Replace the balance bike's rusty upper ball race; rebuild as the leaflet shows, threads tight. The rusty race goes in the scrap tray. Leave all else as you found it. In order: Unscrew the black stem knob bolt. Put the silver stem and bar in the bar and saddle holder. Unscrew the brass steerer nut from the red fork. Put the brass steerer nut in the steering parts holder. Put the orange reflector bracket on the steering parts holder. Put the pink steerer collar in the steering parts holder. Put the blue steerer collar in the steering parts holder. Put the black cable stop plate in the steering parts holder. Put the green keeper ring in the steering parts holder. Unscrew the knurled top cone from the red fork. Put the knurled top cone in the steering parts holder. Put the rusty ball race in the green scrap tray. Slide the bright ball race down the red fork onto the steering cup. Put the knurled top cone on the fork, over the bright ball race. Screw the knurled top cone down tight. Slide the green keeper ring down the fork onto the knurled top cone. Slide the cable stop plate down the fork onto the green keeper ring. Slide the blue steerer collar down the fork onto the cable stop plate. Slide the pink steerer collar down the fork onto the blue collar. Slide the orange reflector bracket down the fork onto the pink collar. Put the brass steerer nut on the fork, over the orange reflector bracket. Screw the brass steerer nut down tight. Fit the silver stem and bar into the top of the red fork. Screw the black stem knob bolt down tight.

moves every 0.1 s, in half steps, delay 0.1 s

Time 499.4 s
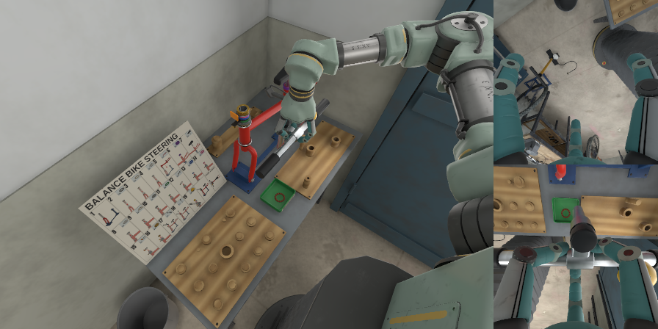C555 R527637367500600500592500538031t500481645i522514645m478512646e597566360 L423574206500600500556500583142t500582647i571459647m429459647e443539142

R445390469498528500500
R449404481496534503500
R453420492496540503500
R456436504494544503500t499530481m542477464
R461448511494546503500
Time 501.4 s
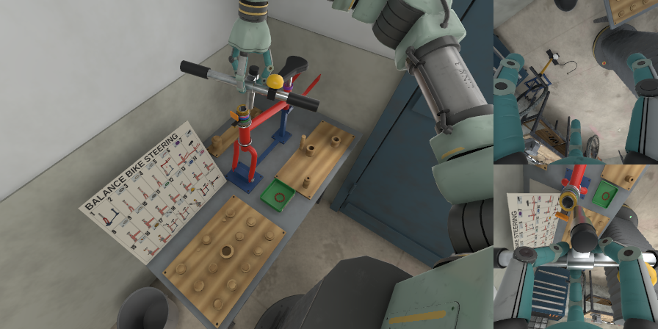C555 R495599376488598485567497426031t500481645i522514645m478512646e566551358 L423574206500600500556500583142t500582647i571459647m429459647e443539142

R475484522488544498500t499528483i460481470
R478492519490538497500t499528483
R486502514492528497500t499528483
R493514507496516499500t499528483
R500520500t499528483
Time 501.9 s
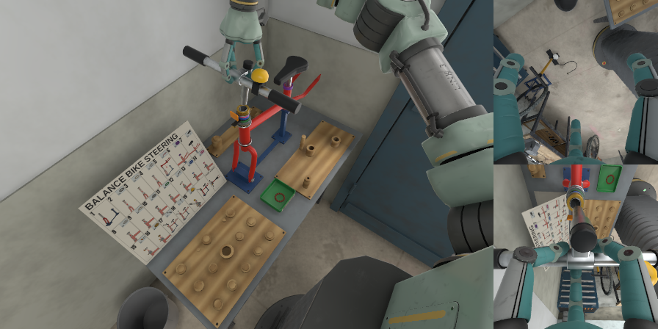C555 R489597382485597481539488409031t500481645i522514645m478513646e558552356 L422574206500600500556500583142t500582647i571459647m429459647e443539142

R502516498t499528483
Rt499528483
R503498496t499528483
Rt499528484
Rt499528484
Rt498528484i460481471
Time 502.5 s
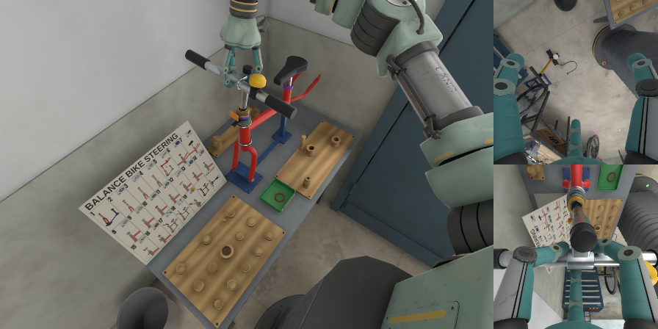C555 R488601383484597481537488408031t500481645i522514645m478513646e558554357 L423574206500600500556500583142t500582647i571459647m429459647e443539142

R500498498500498498500t498528483m543478462
R498500500497496496500t498528484
R496502501497494496500t498528483
R494504501497494496500t498528484i460482471
R496504499t498528484m543478463
